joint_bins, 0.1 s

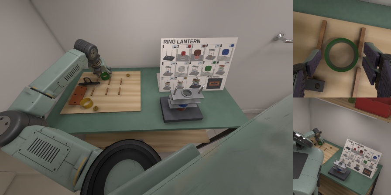R joints -50 93 79 99 101 79 -36, 845 -19 48, 44 -10 -89, -24 -97 -1, 72. Torso joints 619. Base. Head -27 52. Camera 223 -34 481, 55 -28 -79, -45 -89 0

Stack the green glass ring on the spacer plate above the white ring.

128 128 128 128 128 128 128 152 128 128 128 128 128 128
